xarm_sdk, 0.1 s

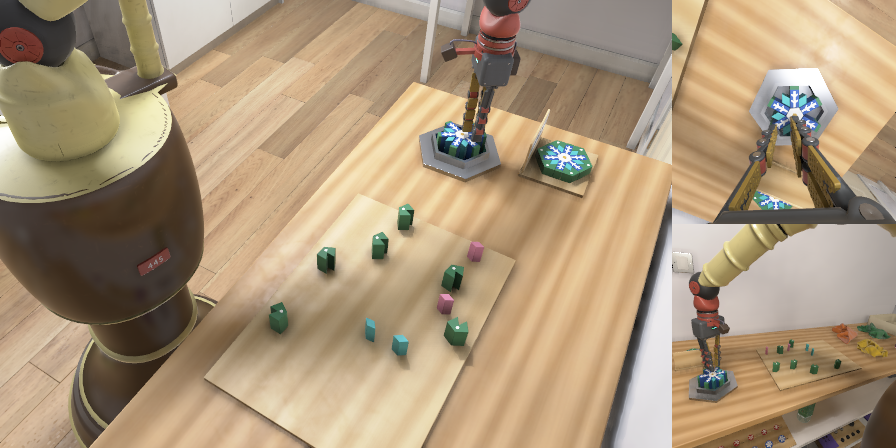R 422 629 82, 1 -1 -100, -71 70 -1, 22. Camera 855 -209 773, -47 48 -74, 71 70 1
arm.set_servo_cartesian([422.4, 628.8, 81.5, -179.4, 0.0, -134.6])
arm.set_gripper_position(139)

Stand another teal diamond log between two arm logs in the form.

arm.set_servo_cartesian([438.4, 593.2, 98.8, -179.4, -0.1, -134.4])
